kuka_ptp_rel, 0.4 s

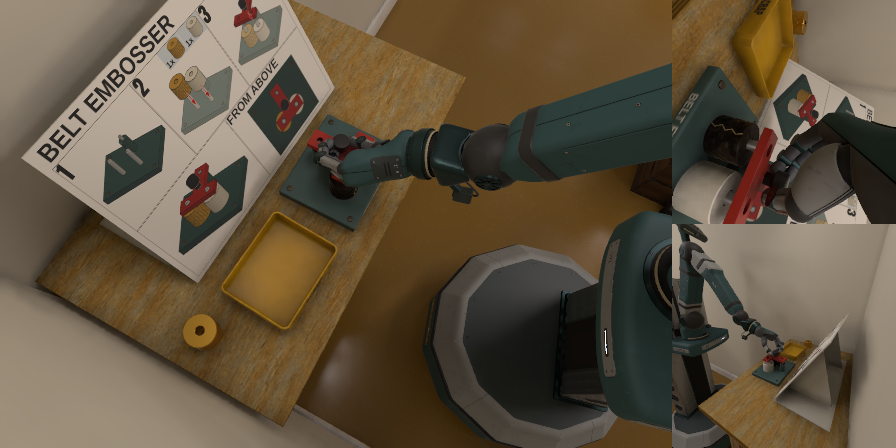R joints 5 13 132 -27 -66, 595 -75 95, 53 -60 -60, 75 66 0, 17, tips 15 30 124, 21 60 125, 3 64 126. Torso joints 477. Camera 541 273 718, 5 -34 -94, -97 -24 3

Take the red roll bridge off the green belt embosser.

PTP_REL {A1 0.12, A2 -1.38, A3 -0.40, A4 1.77, A5 -0.05}
GRIP(2.4)
SET_thumb({thumb_x -0.1, thumb_y -4.0, thumb_z 1.5})
SET_index({index_x -0.2, index_y 3.1, index_z 1.2})
SET_middle({middle_x 0.4, middle_y 2.5, middle_z 1.2})
